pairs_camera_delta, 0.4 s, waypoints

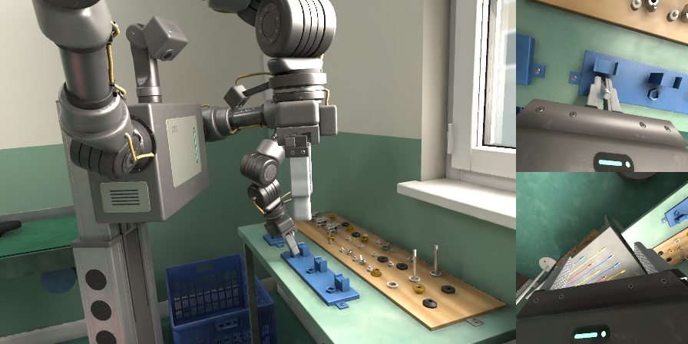R 59 31 460, 7 98 19, 16 -20 97, 110. L 107 231 1057, 43 86 28, 30 16 -94, 7. Base. Camera 455, -7 -98 -19

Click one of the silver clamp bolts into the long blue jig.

R: position x=+0 y=+0 z=+0 | L: position x=+0 y=-2 z=-1 rotation rx=+0.0 ry=-0.1 rz=+0.5 grip=+12 | base forward=+0 left=+0 turn_left=+0.0
